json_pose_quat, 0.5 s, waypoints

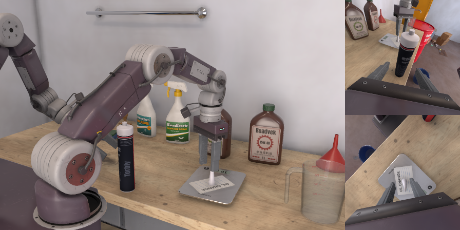R 524 -297 98, 0 0 -100, 49 87 0, 48. L 399 -7 131, 21 -79 -57, -97 -25 0, 84. Camera -381 -681 546, 83 47 -29, 49 -87 0
{"right": {"position": [0.524, -0.297, 0.098], "rotation": [0.001, 0.254, 0.967, 0.001], "gripper": 0.048}, "left": {"position": [0.399, -0.007, 0.131], "rotation": [0.282, 0.700, -0.542, 0.368], "gripper": 0.084}}

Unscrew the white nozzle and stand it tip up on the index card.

{"right": {"position": [0.498, -0.291, 0.130], "rotation": [-0.002, 0.254, 0.967, 0.001]}, "left": {"position": [0.395, 0.006, 0.130], "rotation": [0.282, 0.701, -0.543, 0.366]}}
